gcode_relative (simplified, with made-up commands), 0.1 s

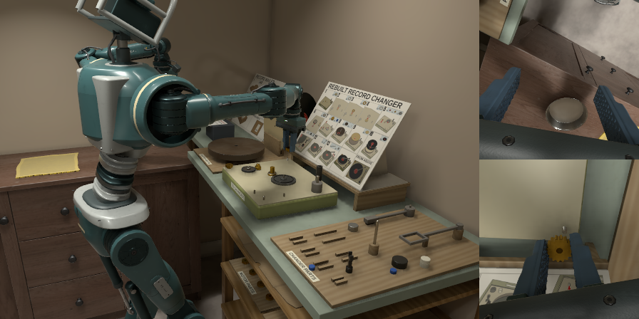R 609 -81 110, 0 0 -100, 0 100 0, 24. L 308 330 252, 0 0 -100, -100 1 0, 80. Base. Camera -397 -1093 583, 57 75 -35, 80 -60 1

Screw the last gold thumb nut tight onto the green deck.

T1 G91 G1 X0.6 Y1.9 Z-3.0 A0.0 B0.0 C0.0 S0.0
